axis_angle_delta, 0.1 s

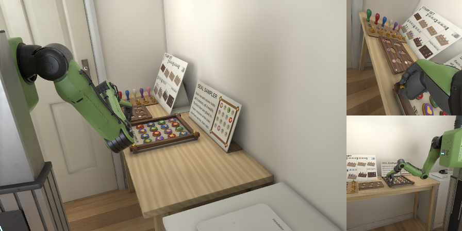R 447 -326 48, -1 0 -100, 74 -67 -1, 8, tips 15 35 124, 23 58 124, 6 57 125, -10 42 57. Base. Camera -773 -412 561, 91 -12 -39, -16 -99 -7

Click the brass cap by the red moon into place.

position: 0.1 0.0 0.2; rotation: -0.03 -1.00 0.03 0.2; gripper: 0.0; thumb: 0.1 1.1 -0.3; index: -0.1 -0.1 -0.1; middle: 0.0 -0.6 -0.2; ring: 0.0 0.1 -0.1
base: 0.0 0.0 0.0
